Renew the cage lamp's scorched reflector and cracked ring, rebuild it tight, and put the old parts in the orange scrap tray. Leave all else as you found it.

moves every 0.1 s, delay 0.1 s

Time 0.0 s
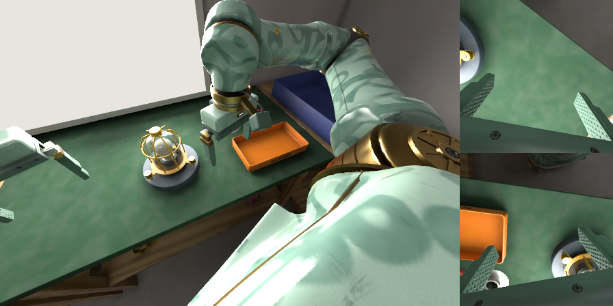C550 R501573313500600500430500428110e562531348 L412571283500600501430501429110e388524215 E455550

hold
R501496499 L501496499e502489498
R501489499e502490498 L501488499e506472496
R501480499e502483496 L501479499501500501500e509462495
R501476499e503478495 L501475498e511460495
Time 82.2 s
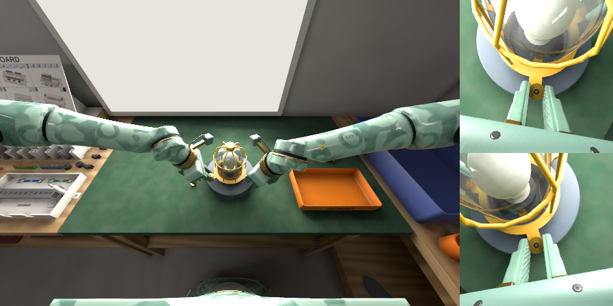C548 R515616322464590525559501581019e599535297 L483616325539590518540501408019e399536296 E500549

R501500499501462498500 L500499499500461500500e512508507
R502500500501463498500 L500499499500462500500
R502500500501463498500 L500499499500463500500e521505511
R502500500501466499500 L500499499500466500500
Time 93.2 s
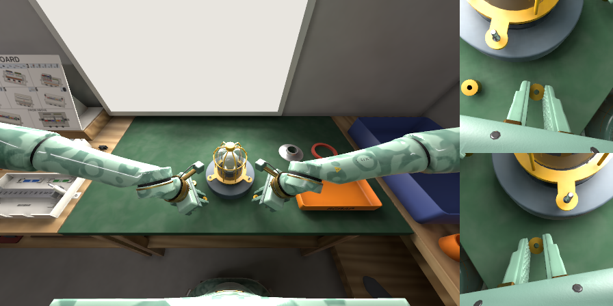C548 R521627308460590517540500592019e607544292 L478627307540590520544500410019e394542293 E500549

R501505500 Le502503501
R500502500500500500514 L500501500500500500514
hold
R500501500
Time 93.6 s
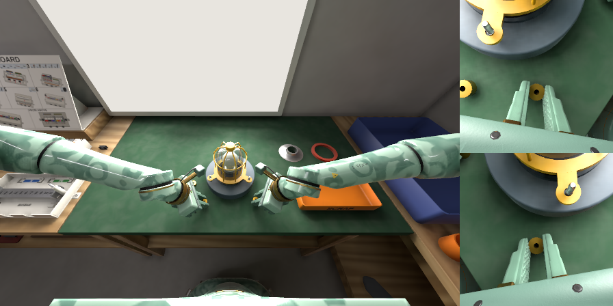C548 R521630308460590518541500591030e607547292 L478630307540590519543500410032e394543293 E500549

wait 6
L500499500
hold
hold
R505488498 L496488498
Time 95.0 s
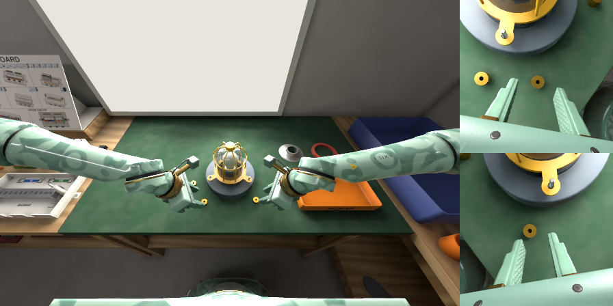C548 R529620308466592518547500588033e611540289 L474617306537591519544501410050e391535291 E500549

R551471514487521482500 L509449516494498511500
R552475515487521483500 L517452522494498513500
R547483514488518486500 L523457526494497513500
R536495511491512490500 L528461529493497513500
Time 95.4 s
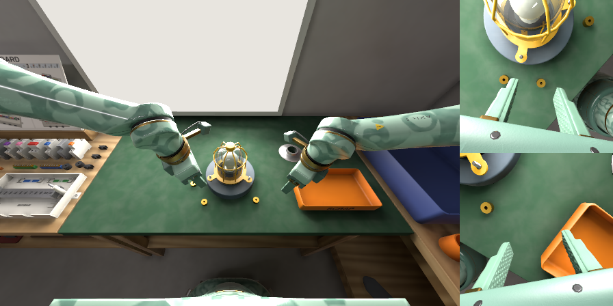C548 R552607314495600505572500570068e615524283 L480593315518598511547501412050e405512294 E500549

R523505508495506495500 L531466531493497512500
R512506504498503498500 L534472531495498510500
L534479530496498508500
R500500499500500499500 L526492524497499505500
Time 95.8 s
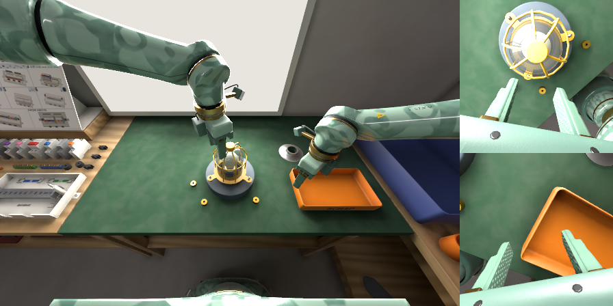C548 R558609316500600500576500565068e615524283 L495581328502600501550500414050e430506300 E500549

L517504517499499502500
R499499500 L507506509
L501502502501500500500
hold
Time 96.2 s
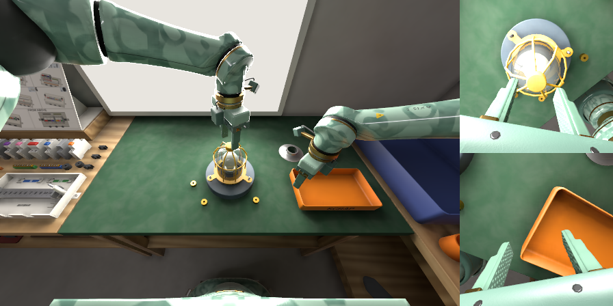C548 R558609316500600500576500565068e615524283 L499582333500600500551500414050e437508301 E500549

hold
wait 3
L499500500
hold
hold
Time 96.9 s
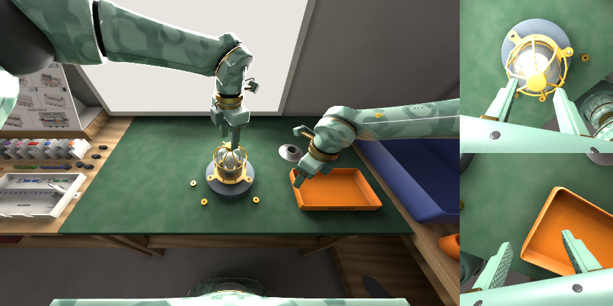C548 R558609316500600500576500565068e615524283 L499582333500600500551500414050e437508301 E500549

hold
L502505500
L503510500
L502512500
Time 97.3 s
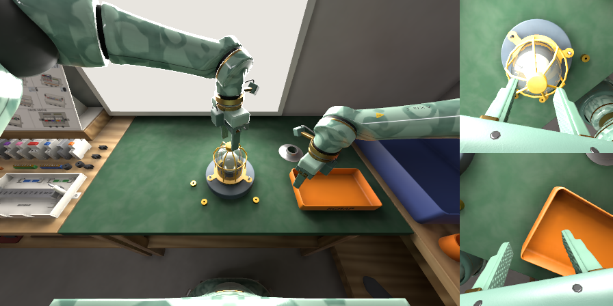C548 R558609316500600500576500565068e615524283 L500585333500600500551500414050e438510302 E500549

L501511500
hold
L500501500
hold
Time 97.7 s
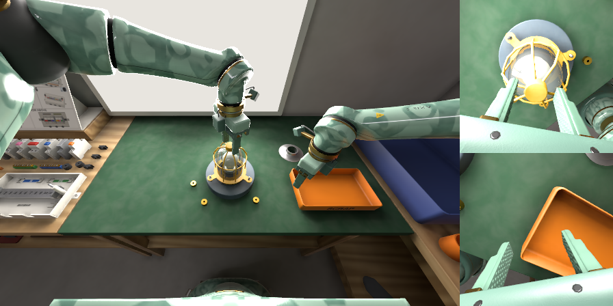C548 R558609316500600500576500565068e615524283 L500588333500600500551500414050e438512302 E500549

L500500499500500500460
L500500499500500500460
L500499499500500500464
hold
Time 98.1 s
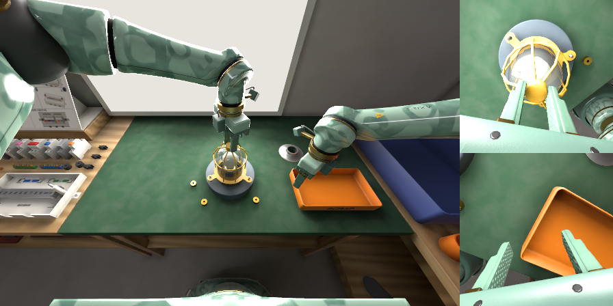C548 R558609316500600500576500565068e615524283 L500588333500600500551500414028e438512303 E500549

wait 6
L500485499
L500471499
L500460499
L500453500
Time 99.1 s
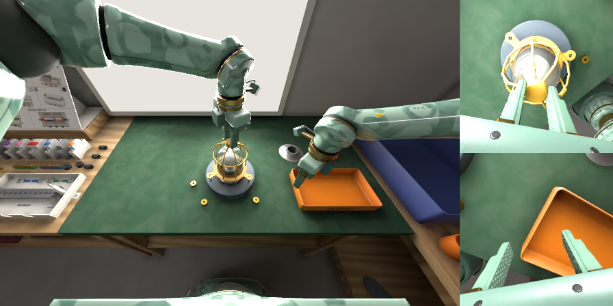C548 R558609316500600500576500565068e615524283 L500579333500600500551500414028e438506300 E500549

L500450500
L499452499
L491457499
L479465498
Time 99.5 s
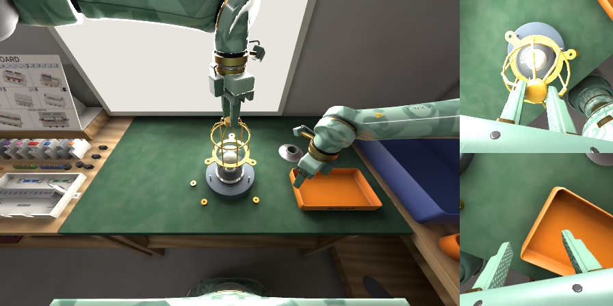C548 R558609316500600500576500565068e615524283 L499559333500600500551500414028e437496295 E500549

L461479497
L447495496e455492487
L442506496
L442513495
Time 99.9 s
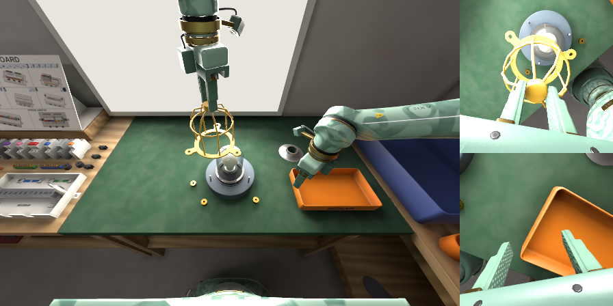C548 R558609316500600500576500565068e615524283 L481552332500600500551500414028e419493289 E500549

L443518495
L443521495
L444523495
L446525496
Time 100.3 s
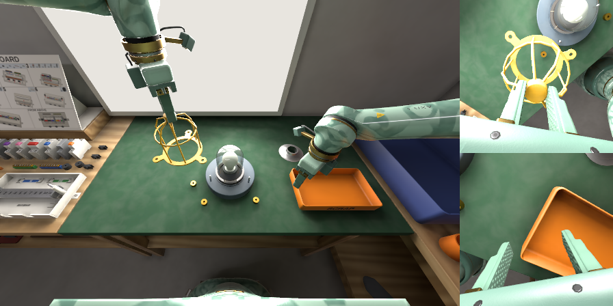C548 R558609316500600500576500565068e615524283 L459559330500600501551500414028e403496284 E500549

L447527496
L449529495
L450532495e466529483
L452535496e467537484
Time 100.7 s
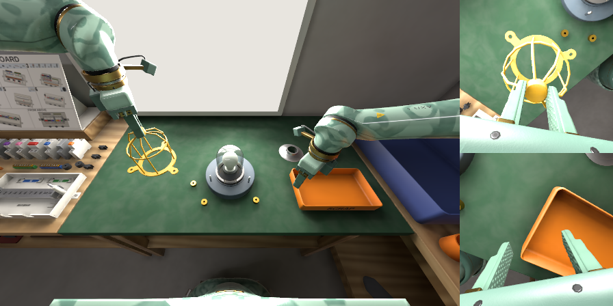C548 R558609316500600500576500565068e615524283 L436571329500600501551500414028e387504276 E500549

L456538496e473536485
L461541496e480531487
L474537497e488522492
L486531498e494517498
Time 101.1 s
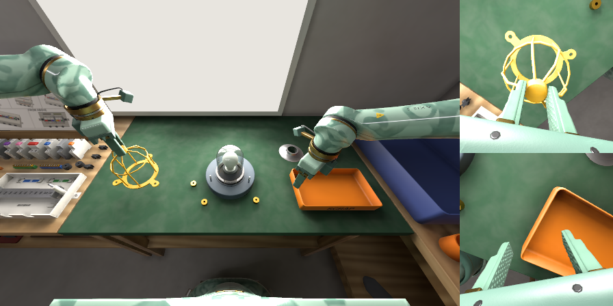C548 R558609316500600500576500565068e615524283 L417588328500600500551500414028e375519270 E500549

L495522499e498511501
L499515499
L500508500
L500502500500500500522
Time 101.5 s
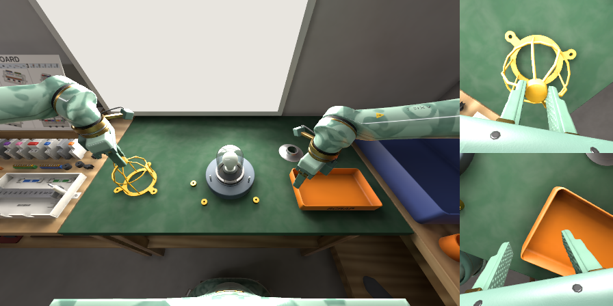C548 R558609316500600500576500565068e615524283 L413599327500600500551500414028e373525269 E500549

hold
hold
hold
hold
hold
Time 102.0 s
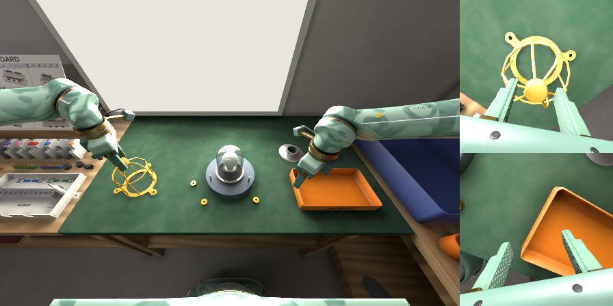C548 R558609316500600500576500565068e615524283 L413599327500600500551500414050e373525270 E500549

L502490500
L506480500500501500500
L520478500500504500500
L535481502500508500540
